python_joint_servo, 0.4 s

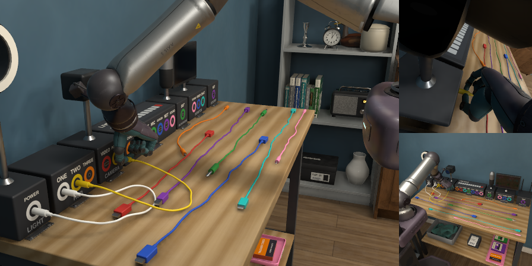R joints 5 71 33 71 103 -75 -24, 645 15 829, 20 -3 -98, -15 -99 0, 0, tips 16 35 106, 20 56 108, 6 45 62, -10 43 56, -22 42 51. Torso joints 727. Base. Camera 184 776 1196, 33 -89 -32, -94 -35 0
arm.servo_j([0.089, 1.243, 0.583, 1.238, 1.805, -1.311, -0.414])
arm.gripper.move(0.000)
arm.move_thumb(0.016, 0.035, 0.106)
arm.move_index(0.020, 0.056, 0.108)
arm.move_middle(0.006, 0.045, 0.062)
arm.move_ring(-0.010, 0.043, 0.056)
arm.move_little(-0.022, 0.042, 0.051)
torso.move(0.727)
base.move(0.000, 0.000, 0.000)

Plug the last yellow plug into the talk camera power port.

arm.servo_j([0.082, 1.255, 0.583, 1.207, 1.807, -1.318, -0.432])
arm.move_thumb(0.020, 0.049, 0.098)
arm.move_index(0.021, 0.043, 0.101)
arm.move_middle(0.006, 0.045, 0.063)
arm.move_ring(-0.010, 0.044, 0.055)
arm.move_little(-0.021, 0.042, 0.050)
